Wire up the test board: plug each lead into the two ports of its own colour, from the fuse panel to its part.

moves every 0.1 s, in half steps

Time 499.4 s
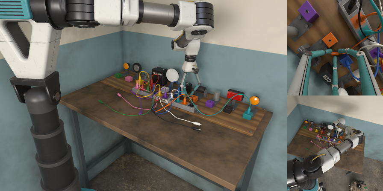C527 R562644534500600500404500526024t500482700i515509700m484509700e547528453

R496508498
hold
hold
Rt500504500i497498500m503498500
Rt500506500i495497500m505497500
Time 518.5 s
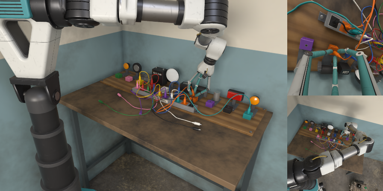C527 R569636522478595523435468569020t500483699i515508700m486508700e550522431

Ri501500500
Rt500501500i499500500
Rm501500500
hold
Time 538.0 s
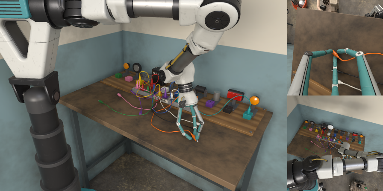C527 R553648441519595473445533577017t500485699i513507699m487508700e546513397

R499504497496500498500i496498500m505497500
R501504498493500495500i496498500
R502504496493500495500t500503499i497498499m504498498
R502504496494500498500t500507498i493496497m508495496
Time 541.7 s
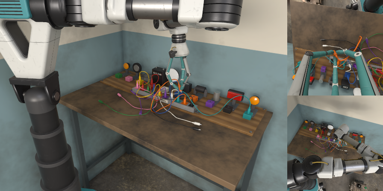C527 R541605480506600493448509585007t500489697i508505698m492505698e545513394

R515458633525506513500
R528468632527506514500
R547480629529508515500
R562492623530508517500
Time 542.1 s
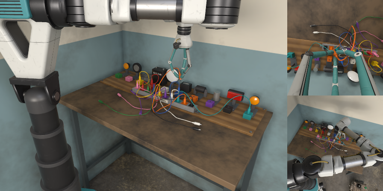C527 R545601502498600506451493587007t500489697i508505698m492505698e548515405

R579510610533510519500t500522491i472483485m530482484
R591526596535510520500
R599546573540512519500
R597560553541512520500
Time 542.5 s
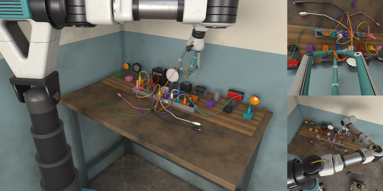C527 R558606518487596525458472586007t500489697i508505698m492506698e549515411

R585572530539510517500
R566576513531508513500
R541572505
R522562501510504502500
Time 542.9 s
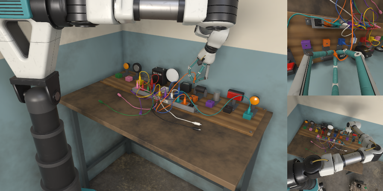C527 R568617523481590540464456582007t500489697i508504698m492506698e550516413

R507540499
hold
hold
hold
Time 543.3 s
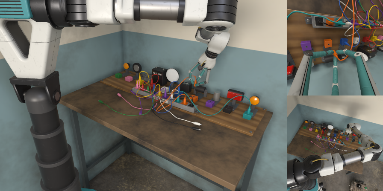C527 R569621522482589541465455582007t500489697i508504698m492506698e550517415

hold
hold
hold
hold
R494494498
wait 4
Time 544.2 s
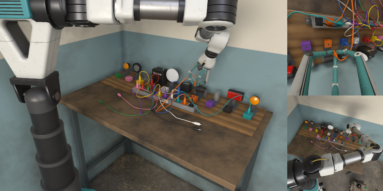C527 R569621522482589541465455582007t500489697i508504698m492506698e550517415

R495516496497500501500
R495536491496500500500
R493552491492498499500
R495554491490498498500
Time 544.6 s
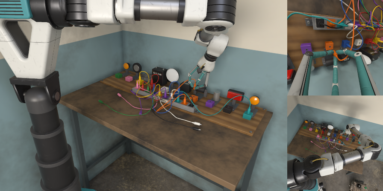C527 R569627522481590538465457583007t500489697i508504698m492506698e550517417

R496548494
R498538499
R499528502
R498518506
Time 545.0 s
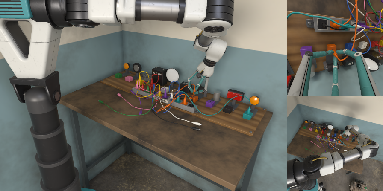C527 R569633521482591536464460584007t500489697i508504698m492506698e550519421

R497512507
R498508506
R495508502
R494506498
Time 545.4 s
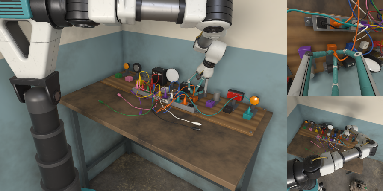C527 R569635522482592536464460584007t500489697i508504698m492506698e551520423

R495504496
R500504496
R500504500
R497504503
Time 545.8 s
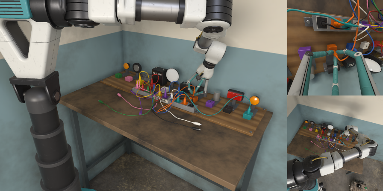C527 R569636522482591536464460584007t500490697i508505698m493506698e551520424

R494506499
R492506494
R494506493
R499508493
